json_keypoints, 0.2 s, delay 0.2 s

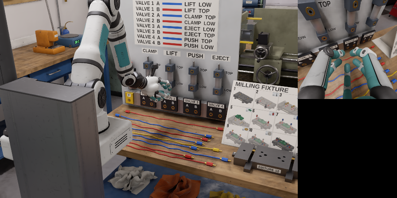R 693 26 196, 78 -37 -50, -62 -36 -70, 31, tips 0 -24 147, 23 -7 147, 14 19 146, -14 19 146, -23 -7 147. Base. Camera -719 -664 799, 81 45 -38, 47 -88 -3
{"arm": {"points": [599.0, 70.1, 256.8, 708.7, 35.3, 214.3, 677.1, 16.8, 178.6], "thumb": [0.0, -23.7, 146.6], "index": [22.9, -7.4, 146.7], "middle": [14.0, 18.9, 146.3], "ring": [-14.0, 18.9, 146.3], "little": [-22.7, -7.5, 146.7]}, "base": [0.0, 0.0, 0.000]}

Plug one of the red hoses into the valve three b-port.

{"arm": {"points": [598.9, 70.5, 218.5, 708.7, 35.7, 176.2, 676.9, 17.1, 140.2], "thumb": [0.0, -23.6, 147.1], "index": [22.8, -7.6, 146.1], "middle": [14.2, 19.1, 146.5], "ring": [-14.2, 19.1, 146.5], "little": [-22.8, -7.1, 146.1]}, "base": [0.1, 0.1, 0.000]}
